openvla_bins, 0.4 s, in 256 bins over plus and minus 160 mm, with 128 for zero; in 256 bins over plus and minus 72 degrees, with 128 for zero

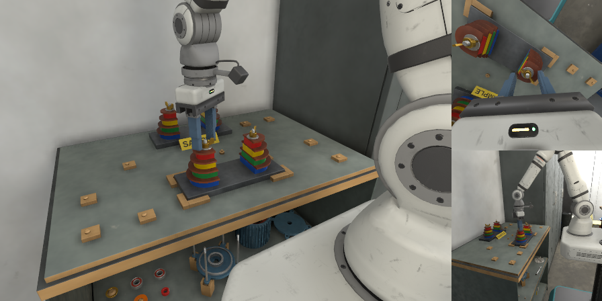R -47 -24 582, 2 89 45, -47 41 -78, 46. Base. Camera 372, -1 -89 -46

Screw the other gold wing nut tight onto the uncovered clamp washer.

129 128 127 128 123 125 107 128 128 128
